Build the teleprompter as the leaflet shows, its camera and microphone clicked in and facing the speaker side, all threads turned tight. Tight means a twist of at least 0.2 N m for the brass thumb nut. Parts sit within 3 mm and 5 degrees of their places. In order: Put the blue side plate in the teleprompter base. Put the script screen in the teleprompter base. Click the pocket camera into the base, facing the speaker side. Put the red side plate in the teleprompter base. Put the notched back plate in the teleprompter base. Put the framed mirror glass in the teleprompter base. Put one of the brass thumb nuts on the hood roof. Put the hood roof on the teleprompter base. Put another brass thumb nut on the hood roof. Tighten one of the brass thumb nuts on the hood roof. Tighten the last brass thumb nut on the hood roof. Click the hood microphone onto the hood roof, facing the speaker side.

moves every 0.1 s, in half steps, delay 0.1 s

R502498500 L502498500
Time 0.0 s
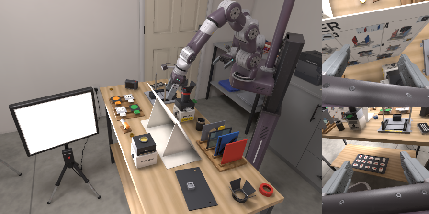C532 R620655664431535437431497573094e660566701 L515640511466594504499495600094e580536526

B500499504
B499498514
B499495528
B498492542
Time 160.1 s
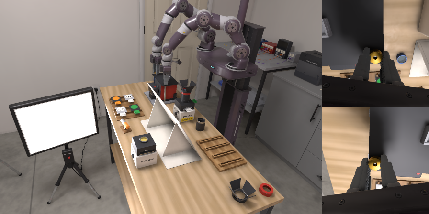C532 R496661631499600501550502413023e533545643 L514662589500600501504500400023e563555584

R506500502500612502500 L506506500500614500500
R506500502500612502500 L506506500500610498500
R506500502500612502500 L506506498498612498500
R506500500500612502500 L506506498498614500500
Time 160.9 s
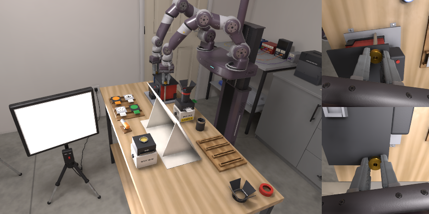C532 R496661631499600502406500465023e533546643 L514662589501600500401501513023e563555584

R504500500498612502500 L504506498500612500500
R504500500498612502500 L504506498498612500500
R504500500500612502500 L504506498498612500500
R504500498500612502500 L502506498500614500500
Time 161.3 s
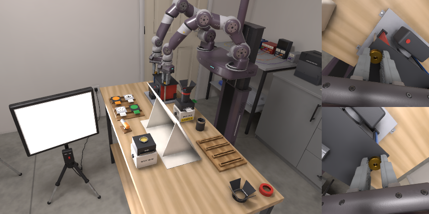C532 R496661631500600501410499544023e533546644 L514662589501600500442500581023e563555584

R504500498500604504500 L502506498500606500500
R504500500500566502500 L502506498500566500500
R504500500500526502500
hold
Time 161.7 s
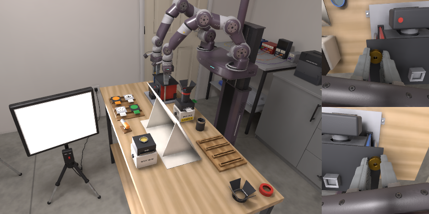C532 R496661631499600501442498581023e533546644 L514662589501600500487500599023e562555584

L502506498498502500500
hold
hold
R502500500502494500512 L502506498500494500512
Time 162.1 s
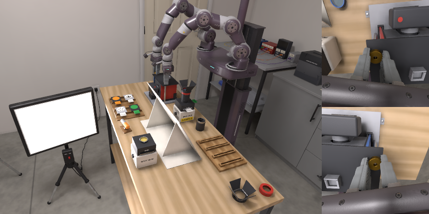C532 R496661631499600501442498582023e533546644 L514662589501600500488500599023e562555584

R502500500502482498500 L502506498500482500500
R502498498500446500500 L502502500500446500500
R504498500500410500500 L502498502500410500500
R504498502500392498500 L504496502500392500500
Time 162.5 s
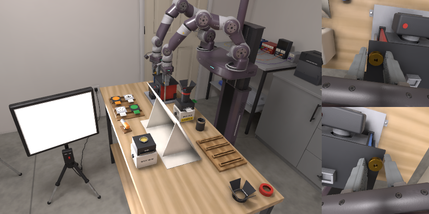C532 R496661631499600501417498555035e534546644 L514663588501600500453500588035e562555584

R504498500502386498500 L504498500498386500500
R502498500500386498500 L502498498498386500500
R502498500500388498500 L500498500500388500500
R502498500500388498500 L502498500500388502500
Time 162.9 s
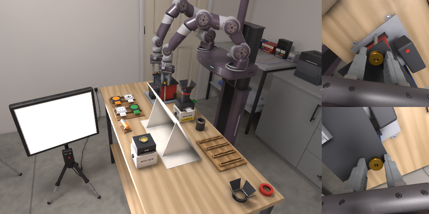C532 R497661631499600501401500486035e533546644 L514663588501600500406501535035e562555584

R502498500500386498500 L502498500500388500500
R502498500500386500500 L502498500500386500500
R502498500500388500500 L502500500500388500500
R502498500502386498500 L502500500500386500500
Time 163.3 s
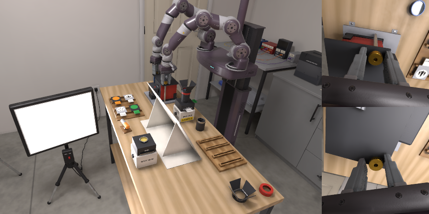C532 R497661631499600501444500417035e534546644 L514663588501600500411501454035e562555584

R502498500502386498500 L502498500500386500500
R502498500500388498500 L502498500500388500500
R502498500500388498500 L504498500500388500500
R502498500502388498500 L504498500500388502500
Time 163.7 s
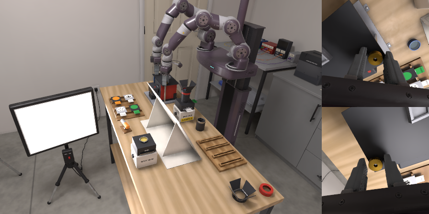C532 R496661631499600501533502406035e534546644 L514663588501600500484500401035e562555584

R502500500502388500500 L502498500500388502500
R502500500500388500500 L502500500500388500500
R502498500500386498500e496502500 L502500500500386500500e504508498
R502498500502388498500 L502498500500388500500
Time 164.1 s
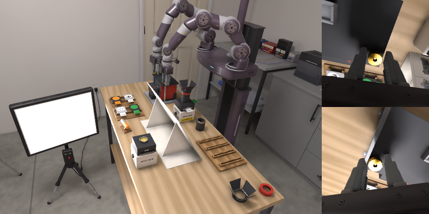C532 R496661631499600501592502460035e534546644 L514663589501600500561499421035e562555584

R504498500502386498500 L502498500500386500500
R504498500500388498500 L502498498500388502500
R502498500500388498500 L502498500500388502500
R502498500500386500500 L504498500500388500500
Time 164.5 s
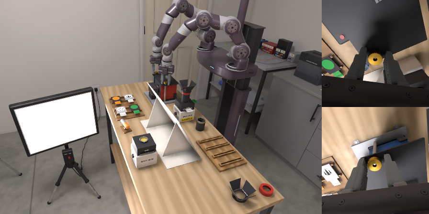C532 R497661631499600501595500531035e533546644 L514663588500600500598499482035e563556584

R502498500500388500500 L504500500500388500500
R502498500500386498500 L502500500500386502500
R502498500502386498500 L502498500500386502500
R502498500502388500500 L502498500500388500500
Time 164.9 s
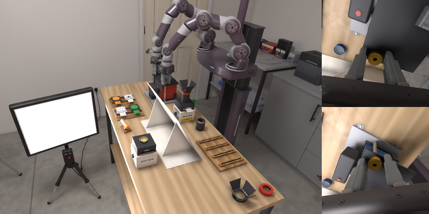C532 R496661631499600501532499595035e533546644 L514663589501600500574500568035e563555584

R502498498500396500465 L502498500500396500465
R502500500500438498500 L502500500500438500500
R502500500500492500500 L502498500500492500500
R502500500500550502500 L502498500500550500500
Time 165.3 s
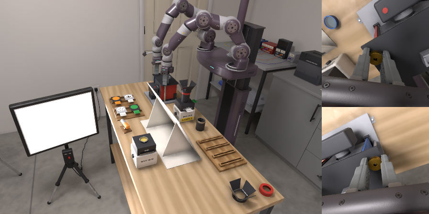C532 R496661631499600501487498599025e534546644 L514663588501600500537500593024e562556584

R502500500500592502500 L502498500500592502500
R502500500500610502500 L502498500500610502500
R502500500500614502500 L502498500500612500500
R502500500498616502500 L502498500500614500500
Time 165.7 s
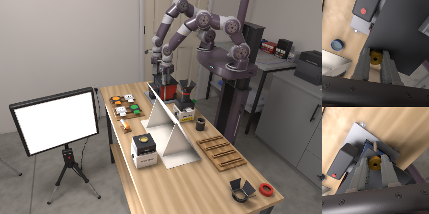C532 R496661631499600502556499583025e534546644 L514663588501600500590500544023e562555584

R502500500498614502500 L502498500500612500500
R502500502500614502500 L504498502500612500500
R504500502500614502500 L504498502500612500500
R504498502500614502500 L504498502500614500500
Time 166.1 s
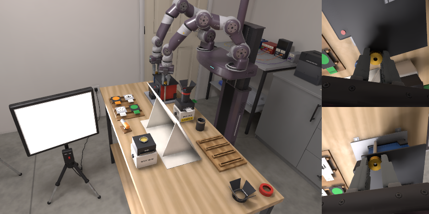C532 R496661631499600501597500525025e534546644 L514663588500600500597500475023e562555584

R504498502500614502500 L504498502500614500500
R504498502500614504500 L504498502500614500500
R504498502500612504500 L506498500500612500500
R504498502500612502500 L506498500500612500500
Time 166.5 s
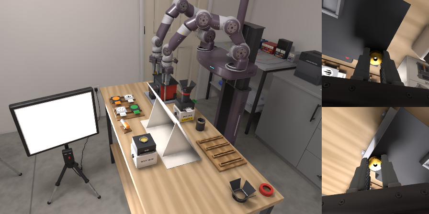C532 R496661631499600502583502445025e534546644 L514663588500600500546500411023e563555584

R504498502500614502500 L506498500500614500500
R504498500500614504500 L506498500500614500500
R502498500500614504500 L506498500500614500500
R502498500500612502500 L506498500500612500500
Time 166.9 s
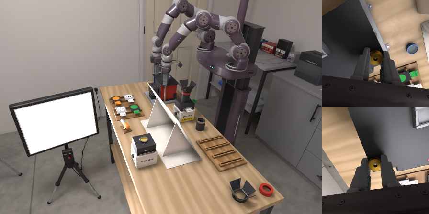C532 R496661631499600502505502400023e534546644 L514663589500600501456501410023e562555584

R502498500500612504500 L506498500498612500500
R502498500500614504500 L506498498498614500500
R502498502500612504500 L506498498500612500500
R502498502500612502500 L506498498500612500500
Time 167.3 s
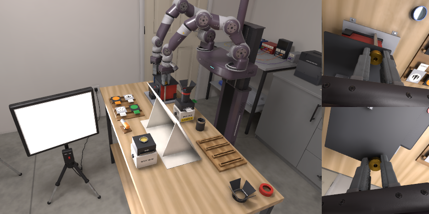C532 R496661631499600501430501429023e534546644 L514663589501600501404501471023e562555584

R502498502500612502500 L504498498498612500500
R504498502500614502500 L504498498498612500500
R504498502500612504500 L504498498500612500500
R504498502500612504500 L504498498500614500500
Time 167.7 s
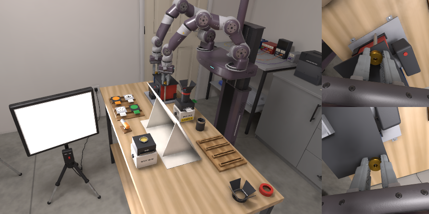C532 R496661631499600501400499503023e534547644 L514663589501600500414501551023e562555584

R504498502500612502500 L504498498498612500500
R504498502500614502500 L502498498500612500500
R504498502500606502500 L502498498500606500500
R504498502500568502500 L502498498500568502500
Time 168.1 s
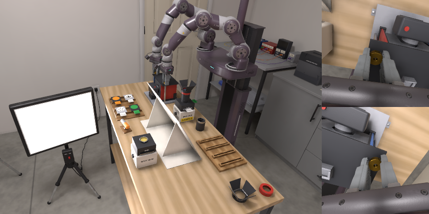C532 R496661631499600501427499568023e534547644 L514663589501600500469500595023e562555584

R506498502502526502500 L502498498500526502500
hold
hold
R506498502502492500512 L502498500500492500512
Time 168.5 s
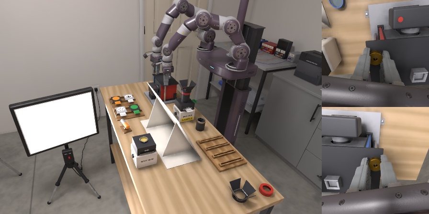C532 R496661631499600501443499582023e534547644 L514663589501600500489500599023e562555584

R506498502502480500500 L502498500500480500500
R504498500502444500500 L502498500500446500500
R502498500500408500500 L502498498500410502500
R500498500500390498500 L502498498500390500500
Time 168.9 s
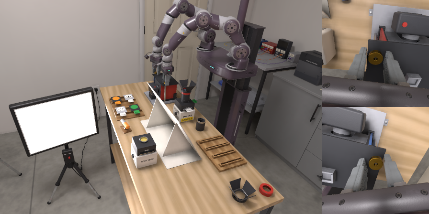C532 R497661631499600501416498554035e534547644 L514663588501600500453500589035e562555584

R502498500502388498500 L502498500500386500500
R502498500502388498500 L502498502498386500500
R502498500500386498500 L502498500500386500500
R502498500500386498500 L502498500500386500500
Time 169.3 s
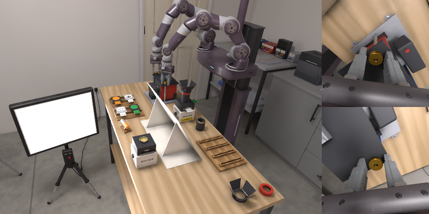C532 R496661631499600502403500475035e534547644 L514663588501600500403501525035e562555584

R502498500500386498500 L502498500500386500500
R502498500500388498500 L502498500500388500500
R502498500500388498500 L504498500500386500500
R504498500502388498500 L504498500500386500500
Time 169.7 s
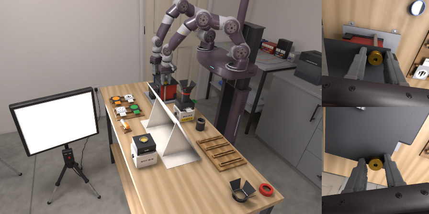C532 R496661631499600501444501417035e534547644 L514663588501600500411501455035e562555584

R504498500502386498500 L502498500500386500500
R502498500500386498500 L502498500500388500500
R502498500500386498500 L502500500500388500500
R502498500500388500500 L502500500500388500500
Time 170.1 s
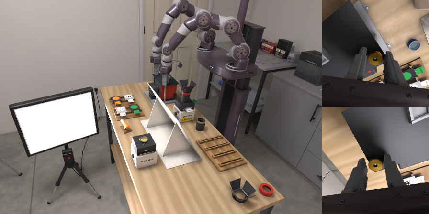C532 R496661631499600502534502406035e534547644 L514663588501600500484500401035e562555584

R502498500500390500500 L502498500500388500500
R502498500502388498500 L504498500500388502500
R502498500502388498500 L504498500500388502500
R502498500500388498500 L502498500500388500500
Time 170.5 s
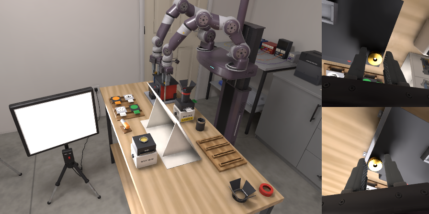C532 R496661631499600502587502451035e534547644 L514663589500600500553500415035e562555584

R502498500500388498500 L502498500500386500500
R502498500500386500500 L502500500500386500500
R502498500500388500500 L502498500500388502500
R504498500502388498500 L502498498500388502500
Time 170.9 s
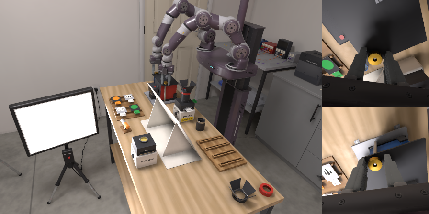C532 R496661631499600501595501531035e534547644 L514663589501600500598499482035e562555584

R502498500502388498500 L504498500500388500500
R502498498500386498500 L502498500500386500500
R502498500500388498500 L502498500500388500500
R502498500500386500500 L502498500500386502500
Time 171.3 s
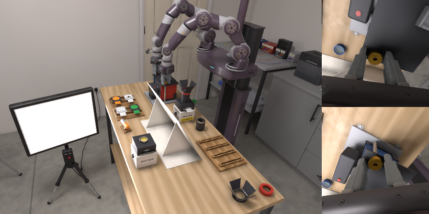C532 R496661631499600501542499591035e534547644 L514663588501600500580499560035e562555584

R504498500500394500465 L504498500500394502465
R504498500500440500500 L504500500500440500500
R502498500500492500500 L502500500500492500500
R502500500500550500500 L502500500500550500500
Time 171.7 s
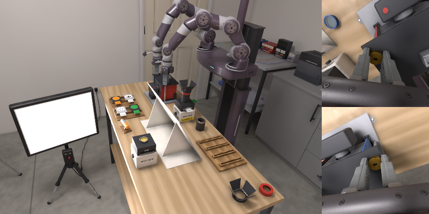C532 R497661631499600501487499599025e534547644 L514663588501600500536500593024e562555584

R502500500500592502500 L502500500500592500500
R502500500500610502500 L502500500500610500500
R502498500498614502500 L502500500500614500500
R502498502498612502500 L502500500500612500500
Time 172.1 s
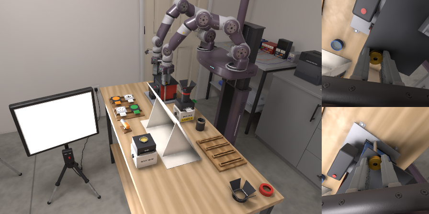C532 R497661631499600502548499588025e534547644 L514663588501600500584500554024e562555584

R502498502500614502500 L502500502500612500500
R502498502500614502500 L504500502500614500500
R502498502500612502500 L504500502500614500500
R502498502500612502500 L504500502500612500500
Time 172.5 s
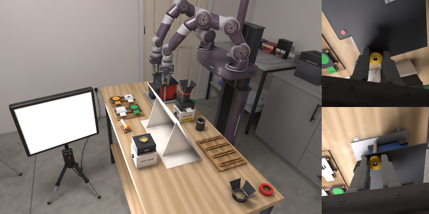C532 R496661631499600502597501524025e535547644 L514663588500600500597500474024e562555584

R504498502500612502500 L504500502500612500500
R504498502500614504500 L504500502500614500500
R504498502500614504500 L506500500500614500500
R504498502500614502500 L506500500500612500500
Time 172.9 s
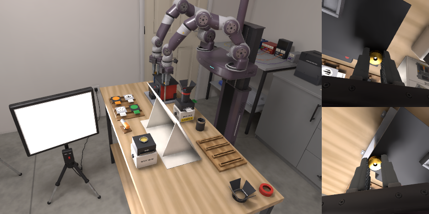C532 R496661631499600502583502444025e535547644 L514663588500600500546500411024e562555584

R504498502500612502500 L506498500500612500500
R506498502500612502500 L506498500500614500500
R506498502500612502500 L506498500500612500500
R506498502500614502500 L506498500498614500500
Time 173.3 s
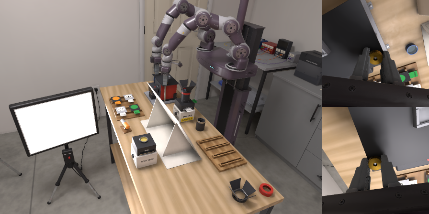C532 R496661631499600501516501401024e535547644 L514663589501600501466501406024e562555584

R506498502500612502500 L506498500498612500500
R506498500500614502500 L506498498500612500500
R506498500500614502500 L506498498500612500500
R506498500500612502500 L504498498498614500500
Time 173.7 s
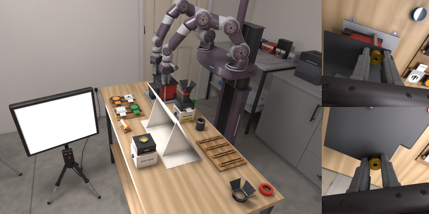C532 R496661631499600501437500422024e535547644 L514663589501600501408501461024e562555584

R506498500500612500500 L504498498498612500500
R504498500500612500500e492498497 L504498500500612500500e500502500
R504498500500612502500 L504498500500612500500
R504498500500614502500 L504498500500614500500
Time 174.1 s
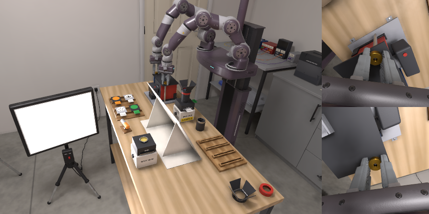C532 R496661631499600502400500492023e535547644 L514663588501600500409501541023e562555584

R504498500500614504500 L504498500500614500500
R504498500500614504500 L504498500500614500500
R504498500500604504500 L504498500500604500500
R504498500500566502500 L504498500500566500500
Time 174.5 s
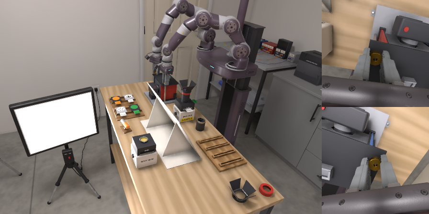C532 R496661631500600501427499569023e534547644 L514663588501600500469500595023e562555584

hold
R504498500500504502500
hold
hold
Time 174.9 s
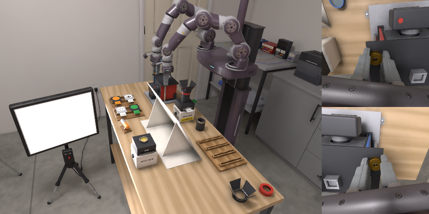C532 R496661631499600501442499582023e534547644 L514663589501600500488500599023e562555584

R504498500500494500512 L504498500500494500512
R504498500500482500500 L504498500500482500500
R504498500500446500500 L504498500500446500500
R502498500500408500500 L502498500500410500500
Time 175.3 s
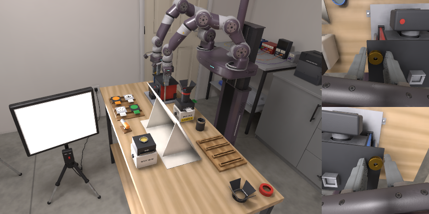C532 R497661631499600501428499569035e534547644 L515663589501600500469500595035e562555584

R500498500502392500500 L500498498500392500500
R500498500502388498500 L500498498500386500500
R502498500500386498500 L502498500500386500500
R504498500500388498500 L504498500500388500500
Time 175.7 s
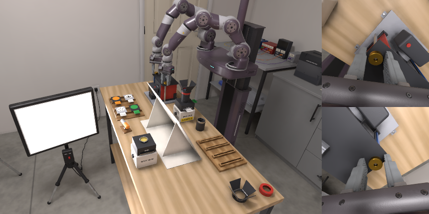C532 R496661631499600502400499506035e534547644 L514663588501600500415501552035e562555584

R504498500500388498500 L504498502500388500500
R502498500500388498500 L502498500500388500500
R502498500500388498500 L502498500500388500500
R502498500500386498500 L502498500500386500500
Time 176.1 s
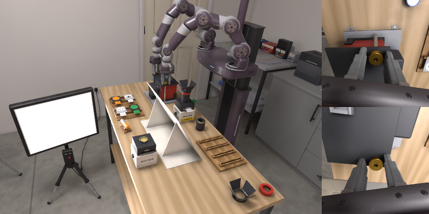C532 R496661631499600501428500431035e534547644 L514663588501600500404501473035e562555584

R502498500502388500500 L502498500500388500500
R502498500502386500500 L502498500500388500500
R502498500500386498500 L504500500500386500500
R502498500500388498500 L504500500500386500500
